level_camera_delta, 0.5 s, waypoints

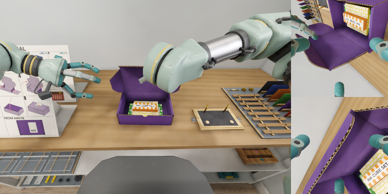R 46 234 401, 2 53 85, -1 85 -53, 99, tips 0 -58 147, 49 29 147, -50 29 147. L -190 249 348, 83 51 22, -43 84 -34, 99, tips 0 58 146, 50 -29 146, -50 -29 146. Base. Head 0 43. Camera 474, 0 68 73, 100 0 0

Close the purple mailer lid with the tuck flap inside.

R513474452491508531501t500499500i500500500m500500500 L505498512500500500501t500499501i500500500m500500500 B500500500
